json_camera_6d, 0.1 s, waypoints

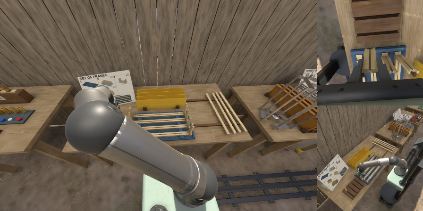R -274 83 688, 0 64 77, -7 -76 64, 28. Base. Camera 762, 0 -64 -77
{"arm": {"position": [-0.274, 0.083, 0.688], "rotation": [-0.998, 0.049, -0.044, -0.066, -0.764, 0.642], "gripper": 0.028}, "base": [0.000, 0.000, 0.000]}

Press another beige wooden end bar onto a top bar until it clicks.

{"arm": {"position": [-0.248, 0.089, 0.701], "rotation": [-0.998, 0.051, -0.043, -0.067, -0.765, 0.641], "gripper": 0.001}, "base": [0.000, 0.000, 0.000]}
